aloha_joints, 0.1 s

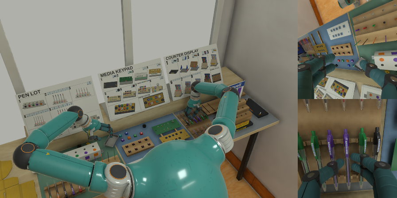R joints 84 71 -94 63 109 -64 -84, 536 -466 25, 0 4 -100, 1 100 4, 12, tips 0 -15 145, 12 14 146, -12 15 146. L joints 109 85 -91 117 125 -56 -65, 421 160 235, 1 -50 -86, 34 82 -47, 50, tips 0 34 145, 12 -33 147, -12 -32 146. Torso joints 461. Base. Camera -542 394 1259, 69 -35 -63, -45 -89 0
[1.899, 1.477, -1.585, 2.037, 2.180, -0.983, -1.132, 0.39, 0.000, 0.034, 0.145, 0.012, -0.033, 0.147, -0.012, -0.032, 0.146, 1.465, 1.244, -1.644, 1.102, 1.911, -1.124, -1.474, 0.10, 0.000, -0.015, 0.145, 0.012, 0.014, 0.146, -0.012, 0.015, 0.146, 0.461, 0.000, 0.000, 0.000]

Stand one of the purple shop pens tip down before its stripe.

[1.900, 1.478, -1.584, 2.037, 2.180, -0.984, -1.131, 0.39, 0.000, 0.034, 0.145, 0.012, -0.032, 0.146, -0.012, -0.033, 0.146, 1.464, 1.245, -1.646, 1.104, 1.909, -1.122, -1.473, 0.05, 0.000, -0.012, 0.146, 0.012, 0.009, 0.146, -0.012, 0.012, 0.147, 0.461, 0.000, 0.000, 0.000]
